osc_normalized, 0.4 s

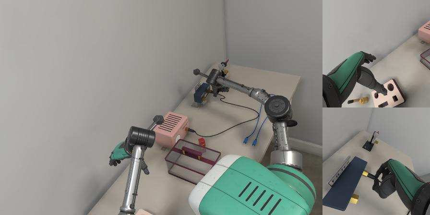R 627 -639 68, 19 0 -98, 0 -100 0, 0, tips 16 38 107, 19 53 109, 7 45 63, -10 43 56, -22 42 51. L 564 49 279, 0 0 -100, -100 0 0, 96, tips 15 12 123, 21 -106 124, 4 -106 125, -13 -107 122, -28 -104 102. Base. Camera -23 454 1053, 55 -56 -62, -79 -58 -17

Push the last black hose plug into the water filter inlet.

[-0.006, -0.005, 0.000, 0.001, 0.002, 0.012, 1.00, -0.001, -0.016, 0.008, -0.001, 0.012, 0.013, 0.000, 0.000, 0.000, 0.000, 0.000, 0.000, 0.000, 0.000, 0.000, 0.000, 0.000, 0.000, 0.000, 0.000, 0.000, -1.00, 0.000, 0.000, 0.000, 0.000, 0.000, 0.000, 0.000, 0.000, 0.000, 0.000, 0.000, 0.000, 0.000, 0.000, 0.000, -0.001, 0.000, -0.002]
